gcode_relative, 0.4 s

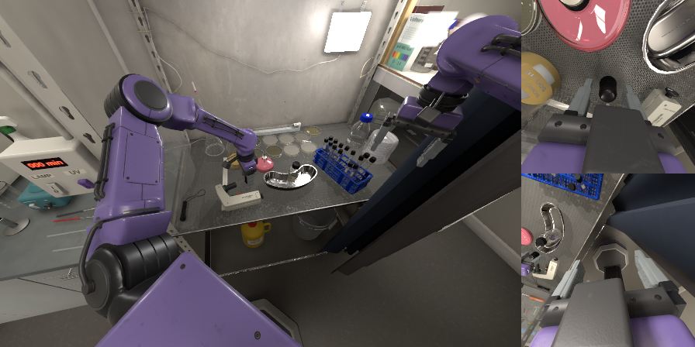R 584 -57 329, 0 0 -100, 0 -100 0, 94. L 510 377 26, 0 0 -100, -50 -86 0, 56. Camera 116 44 615, 56 37 -74, 56 -83 0

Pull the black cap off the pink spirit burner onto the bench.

T2 G91 G1 X-9.6 Y-2.7 Z41.9 A0.0 B0.0 C0.0 S68.6
